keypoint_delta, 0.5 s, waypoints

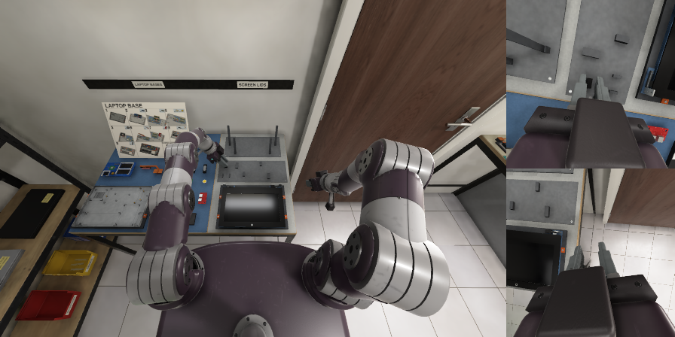R 259 704 419, -14 84 52, 97 0 26, 30. L -151 805 598, 43 90 1, 3 -1 -100, 19. Base. Head 0 55. Camera 844, 0 82 57, 100 0 0

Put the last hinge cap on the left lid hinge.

R501500500499500499499500499 L504516500500500500500500500 B500500500
